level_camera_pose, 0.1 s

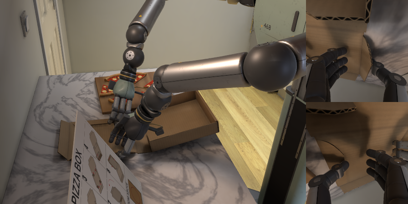R -129 634 936, -28 85 -44, 31 -36 -88, 36, tips 0 -26 143, 23 28 147, 0 28 147, -23 28 147. L -101 640 785, -52 85 7, 11 15 -98, 41, tips 0 31 145, 23 -29 146, 0 -28 146, -23 -28 147. Base. Camera 667, 1 51 86, 100 -1 0
R468658484472585456531464412036t500500500i500500500m500500500r500500500 L475660446448585507511515402041t500500500i500500500m500500500r500500500 B500500500

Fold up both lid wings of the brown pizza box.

R469663483474585454532462413049t500487504m500501500 L474661448448585505511513401027t500494499i500499502m500499500
